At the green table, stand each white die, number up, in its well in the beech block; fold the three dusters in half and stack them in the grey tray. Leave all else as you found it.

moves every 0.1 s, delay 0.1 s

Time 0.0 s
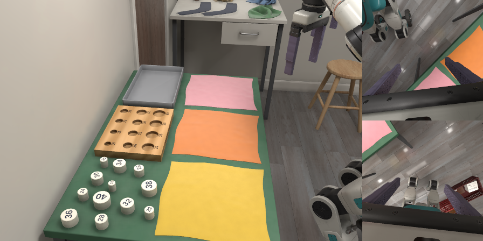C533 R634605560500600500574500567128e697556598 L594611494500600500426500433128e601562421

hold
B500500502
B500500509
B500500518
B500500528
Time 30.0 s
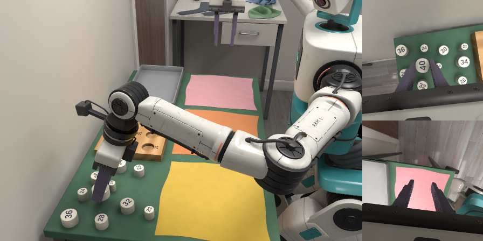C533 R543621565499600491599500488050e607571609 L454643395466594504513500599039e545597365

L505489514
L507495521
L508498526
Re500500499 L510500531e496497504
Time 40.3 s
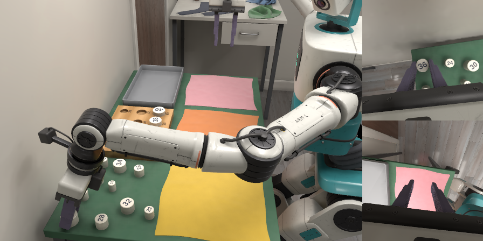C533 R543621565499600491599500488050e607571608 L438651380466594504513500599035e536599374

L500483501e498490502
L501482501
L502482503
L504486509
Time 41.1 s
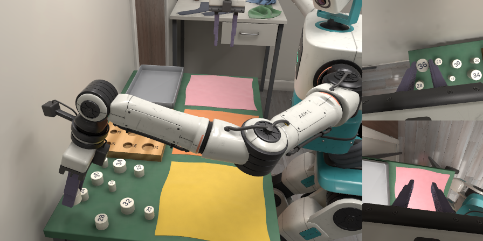C533 R543621565499600491599500488050e607570609 L442640388465594504512501599035e538595371

L518500533
L519500536
L521500538
L522500540
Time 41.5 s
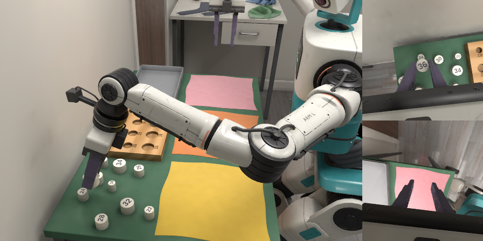C533 R543621565499600491599500488050e607570609 L450640403465594504512501599035e539596370

L523500541
L523501542
Re500500499 L523500543e493497507
L523500543e491496510
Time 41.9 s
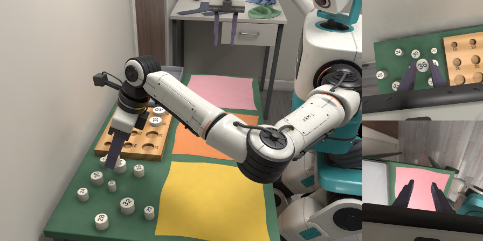C533 R543621565499600491599500488050e607570608 L461640421465594504512501599035e538596371

L522500541e490499511
Re499503501 L522500539e489499513
L520500537e488499515
L518501534e488499516
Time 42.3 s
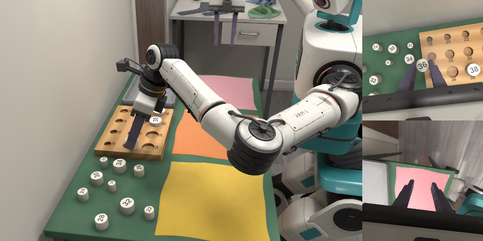C533 R543621565499600491599500488050e607571609 L470640439466594504512500599035e533596377

L517500531e489497516
L515500527
L512500523
L509503517
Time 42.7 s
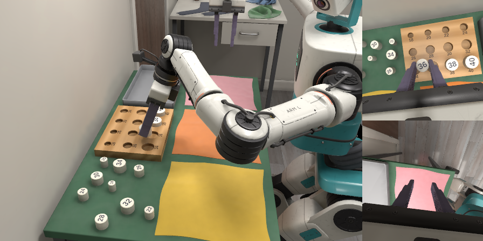C533 R543621565498600491599500488050e607572608 L477640452466594504512500599035e529595383

L507506512
L504509507
L501510502
L500509500
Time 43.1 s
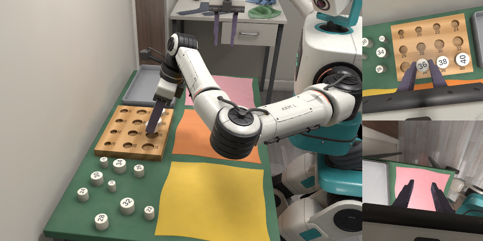C533 R543621565498600491599500488050e607572608 L480643457466594504513500599035e527596385

L500506500
L500503500
hold
hold
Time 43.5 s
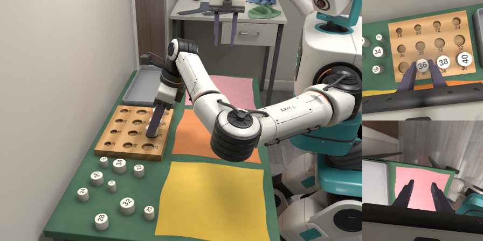C533 R543621565499600491599500488050e607572608 L480646457466594504513500599035e528597385

hold
L500501500
L500502500
L500503500
L500504500
